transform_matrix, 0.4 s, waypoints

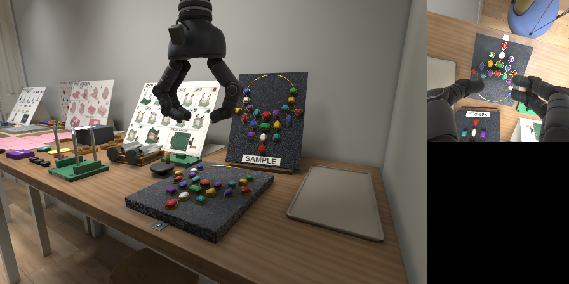R 3 -624 172, 0 0 -100, 81 59 0, 50, tips 0 -37 160, 15 35 161, -15 36 161. Base. Camera -388 -424 228, 84 -50 -23, -51 -86 -1
matrix: -0.591 0.807 -0.003 0.003 0.807 0.591 -0.002 -0.624 0.001 -0.004 -1.000 0.172; gripper: 0.050; thumb: 0.000 -0.037 0.160; index: 0.015 0.035 0.161; middle: -0.015 0.036 0.161
base: 0.000 0.000 0.000

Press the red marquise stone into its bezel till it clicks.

done
